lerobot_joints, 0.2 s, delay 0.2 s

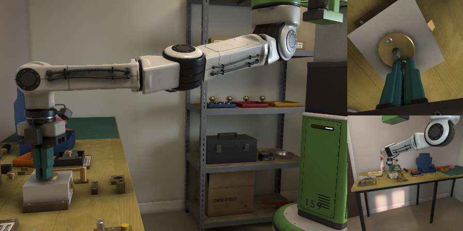R joints -6 75 72 35 -67 -88 -71, 973 -168 81, 0 0 -100, -70 72 0, 7. Torso joints 389. Base. Camera 1176 593 318, -61 -78 -13, -79 61 1
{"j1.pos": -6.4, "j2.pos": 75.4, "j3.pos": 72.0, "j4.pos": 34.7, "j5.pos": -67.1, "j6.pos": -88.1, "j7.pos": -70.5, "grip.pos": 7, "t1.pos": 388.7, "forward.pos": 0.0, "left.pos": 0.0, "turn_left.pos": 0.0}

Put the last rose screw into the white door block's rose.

{"j1.pos": -6.9, "j2.pos": 75.1, "j3.pos": 72.0, "j4.pos": 35.6, "j5.pos": -67.0, "j6.pos": -87.7, "j7.pos": -71.4, "grip.pos": 23, "t1.pos": 388.6, "forward.pos": 0.0, "left.pos": 0.0, "turn_left.pos": 0.0}
